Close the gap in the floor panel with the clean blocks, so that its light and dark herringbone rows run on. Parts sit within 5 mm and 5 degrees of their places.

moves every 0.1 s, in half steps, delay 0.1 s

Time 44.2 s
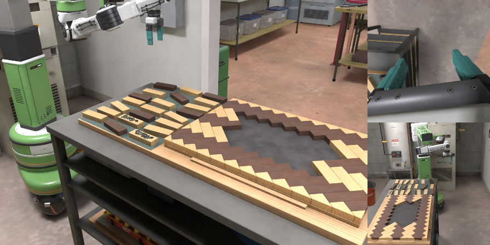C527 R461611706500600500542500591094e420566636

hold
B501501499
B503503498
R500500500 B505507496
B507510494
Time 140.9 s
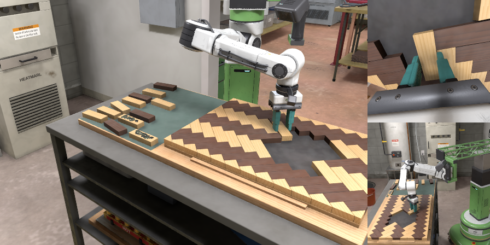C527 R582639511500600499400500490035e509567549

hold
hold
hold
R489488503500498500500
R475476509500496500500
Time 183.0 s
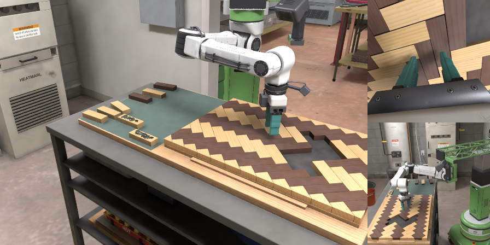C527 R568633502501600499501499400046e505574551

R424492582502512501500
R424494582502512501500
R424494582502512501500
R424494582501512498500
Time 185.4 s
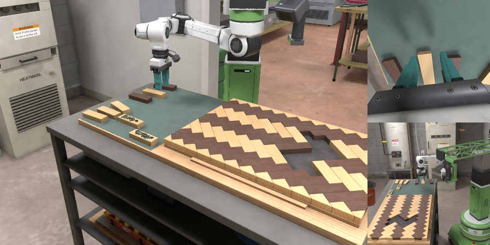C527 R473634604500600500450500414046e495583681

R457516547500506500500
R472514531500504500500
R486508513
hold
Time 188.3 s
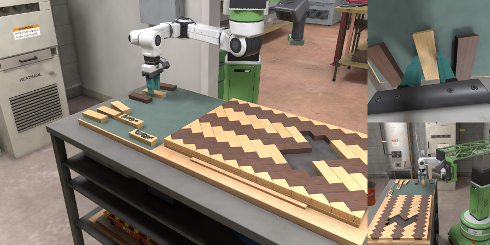C527 R465643612500600500446500416034e499589687

R500500500500500500491
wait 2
R504482497
R507464495500502500500
R518450483500504500500
R535446469500506500500
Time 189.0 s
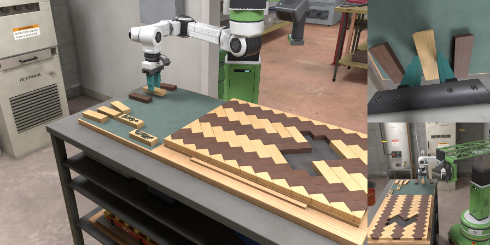C527 R466638611500600500445500417034e499587686

R554454450500510500500
R567468438500514500500
R576484430500514500500
R583492426500516500500
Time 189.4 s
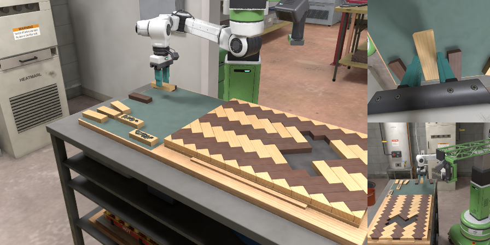C527 R478630600499600500438500421034e495580682

R584496425500516500500
R585496426499516497500
R585496426499516497500
R584496425498516499500
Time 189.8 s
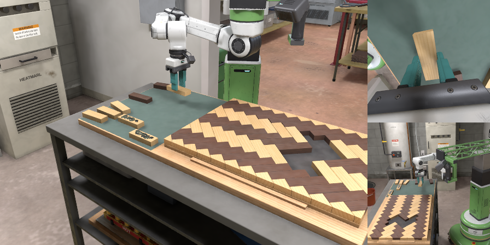C527 R495629585500600500430500429034e487575668

R583498426500516500500
R584498427498516499500
R585498426498516499500
R584498425500516500500
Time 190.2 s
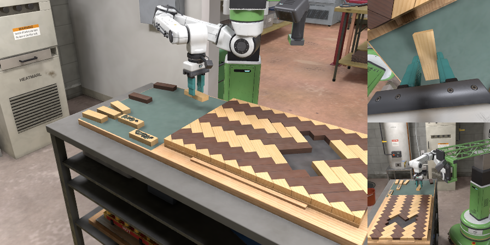C527 R513629569499600500422500437034e478569647

R584498425500516500500
R584498427498518499500
R584498427498518499500
R585498426498516499500e518488365
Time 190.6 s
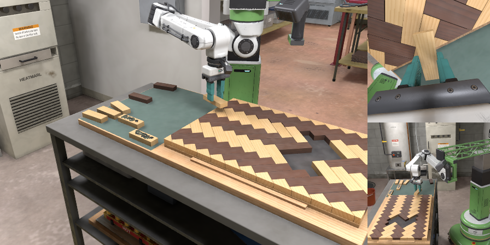C527 R531629554499600500415500447034e476562619

R585500426500516500500e519514363
R584500427500516500500e527518369
R584502427500516500500
R586500428498516499500
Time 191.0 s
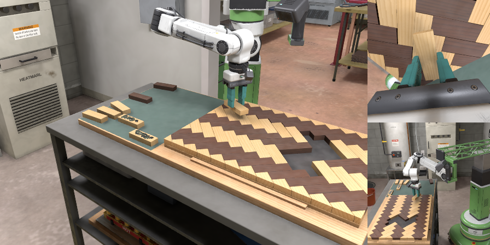C527 R548629539499600501410500457034e481563590

R586502428498516499500
R586502428498516499500
R584502427498516499500
R584502427500516500500
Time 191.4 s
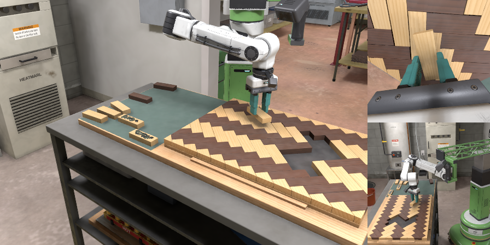C527 R567630524500600500405500468034e494561568

R586502428500516500500
R588502429498516499500
R586502428498516499500
R583504429498514499500
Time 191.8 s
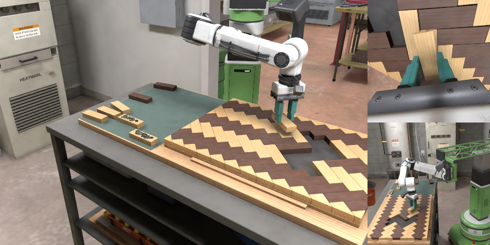C527 R585630509500600501402500479034e511562550

R574508438500514500500
R561512449498512499500
R542516464498508499500
R526514477
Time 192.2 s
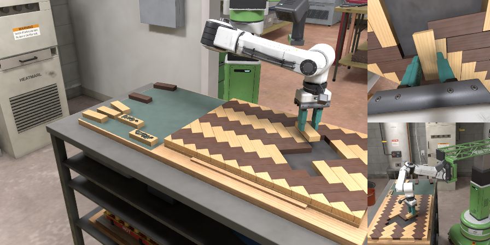C527 R600632497500600501401500488034e527565539

R512508491499502502500
hold
hold
hold
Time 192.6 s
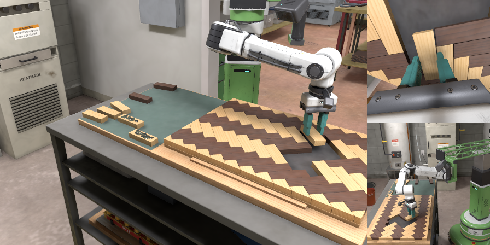C527 R602634495499600500401499490034e532566537

hold
hold
hold
R497498501
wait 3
R500504500
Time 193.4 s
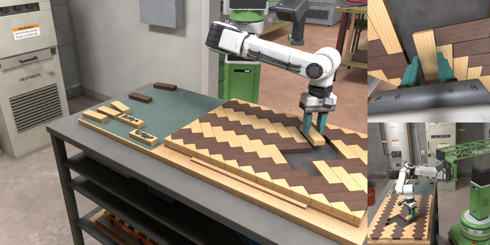C527 R602634495499600500401499490034e531566537

R500510500499502497500
R500514500
R499516502
R499516502
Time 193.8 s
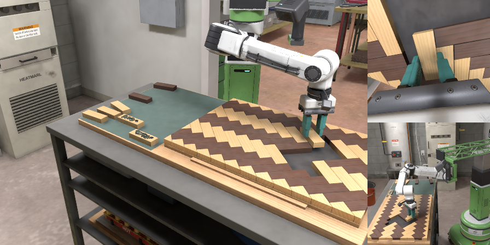C527 R602636495501600500400501491034e531567537

R496514503
R496510503
R499506502500500500512
hold
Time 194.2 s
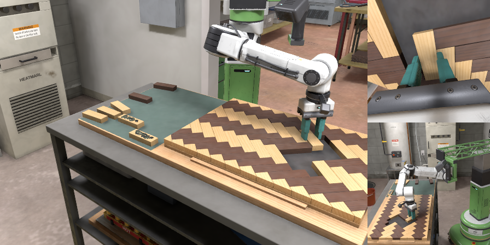C527 R601639495501600500400501491034e530569537

hold
hold
hold
hold
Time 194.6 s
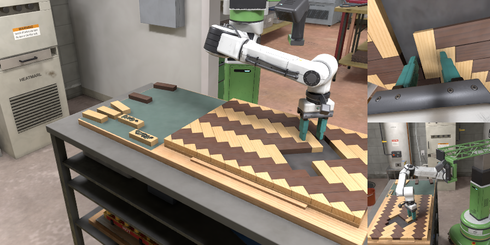C527 R601639495501600500400501490046e530569537

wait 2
R488488505500498500500
R475476512
R451472524500496500500
R429478535500492500500
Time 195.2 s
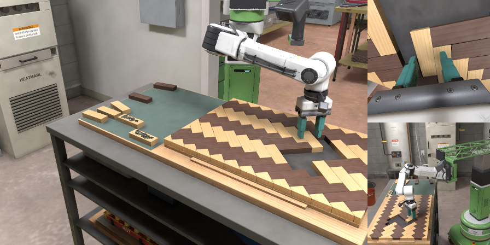C527 R599637496501600500401501490046e528567538

R408486544500490500500
R399490548500490500500
R395492552500490500500
R393492551502490501500
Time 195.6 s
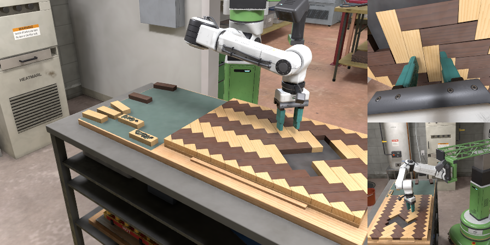C527 R581633504501600499401501484046e512564549

R393492551502490501500
R393494551502490501500
R393494551500490500500
R395496552500490500500
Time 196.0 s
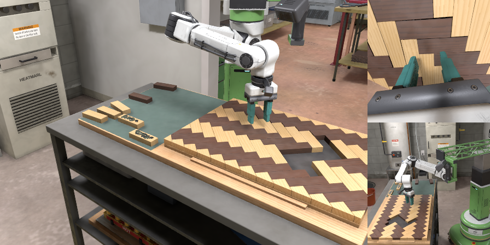C527 R559632515501600500403500476046e494563566

R395496552502490501500
R395496552502490501500
R393496551502490501500
R393498551500490500500
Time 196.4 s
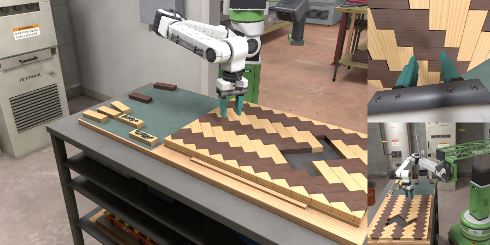C527 R537631526500600500405500469046e482564587

R393498551500490500500
R393500551502490501500
R394500550501490503500
R394500550499490502500
